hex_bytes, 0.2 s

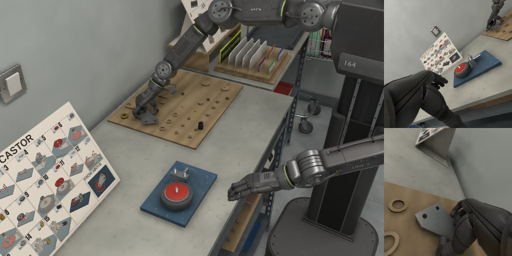R -177 925 1277, 0 100 1, -90 0 -44, 28, tips 13 11 91, 13 68 91, 5 36 62, -8 33 56, -18 33 50. L 152 821 761, -29 96 3, 95 29 -11, 81, tips 13 10 103, 18 -89 104, 3 -90 105, -11 -90 102, -24 -88 86. Base. Camera 938, 0 61 79, 100 0 0

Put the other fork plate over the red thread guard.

800800800800800800DD97FD8437F67FE7BA7F28008007DE8008067DD8078007E7800800800800800800000800800800800800800800800800800800800800800800800800800
